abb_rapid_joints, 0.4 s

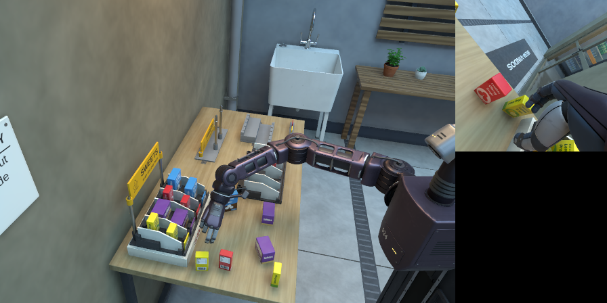R joints 89 37 -98 66 118 -49 -63, 623 -138 110, 22 -5 -97, 23 97 0, 40, tips 12 13 104, 20 66 105, 6 66 106, -9 34 56, -18 33 50. Torso joints 675. Base. Camera 635 587 965, -6 -81 -58, -100 4 4
MoveAbsJ [88.7,37.0,-98.3,66.1,118.1,-49.4,-63.3], vmax, fine, tool0;
g_MoveTo 40.2;
Set_thumb [12.5,12.9,104.5];
Set_index [20.1,65.6,105.5];
Set_middle [5.6,65.8,105.6];
Set_ring [-8.6,34.0,55.6];
Set_little [-17.7,33.0,49.9];
Set_torso [674.6];
Set_base [0.0,0.0,0.0];

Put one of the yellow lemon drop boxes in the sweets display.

MoveAbsJ [83.6,20.0,-91.1,39.3,123.0,-61.1,-83.9], vmax, fine, tool0;
Set_thumb [12.5,12.2,104.5];
Set_middle [5.6,65.8,105.7];
Set_ring [-8.6,34.0,55.7];
Set_little [-18.2,33.2,49.2];
Set_base [0.0,-0.1,0.0];
